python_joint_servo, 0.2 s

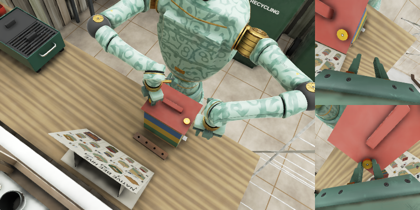R joints 100 14 -95 102 125 -104 -25, 410 -3 259, 0 0 -100, 56 83 0, 27. L joints 123 54 -121 115 -106 90 -135, 431 264 276, 0 0 -100, -28 96 0, 37. Torso joints 344. Base. Camera 853 245 1175, -42 -21 -88, -55 83 7
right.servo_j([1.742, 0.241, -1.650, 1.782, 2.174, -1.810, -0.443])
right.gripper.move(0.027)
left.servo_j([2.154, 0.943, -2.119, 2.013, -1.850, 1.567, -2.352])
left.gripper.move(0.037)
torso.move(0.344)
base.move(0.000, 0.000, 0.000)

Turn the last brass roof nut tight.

right.servo_j([1.809, 0.231, -1.723, 1.785, 2.181, -1.710, 0.054])
right.gripper.move(0.019)
left.servo_j([2.155, 0.945, -2.119, 2.012, -1.849, 1.567, -2.354])
